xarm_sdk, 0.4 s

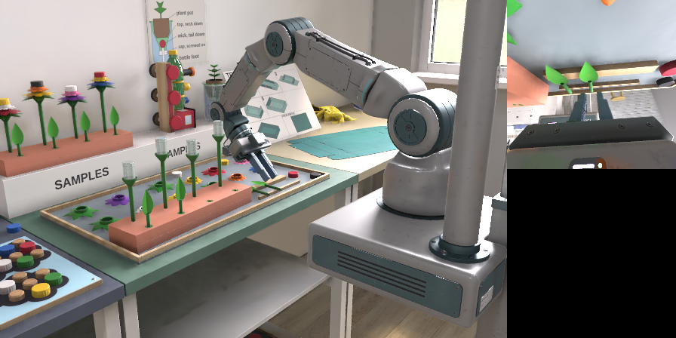R 537 -100 831, -71 -2 -70, 3 -100 -1, 20. Base. Camera -346 907 1267, 65 -70 -30, -73 -68 -1
arm.set_servo_cartesian([537.4, -100.2, 830.7, -179.5, 45.6, 2.0])
arm.set_gripper_position(155)
base.move(0.0, 0.0, 0.0)

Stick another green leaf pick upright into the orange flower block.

arm.set_servo_cartesian([536.4, -100.0, 808.9, -180.2, 45.5, 1.5])
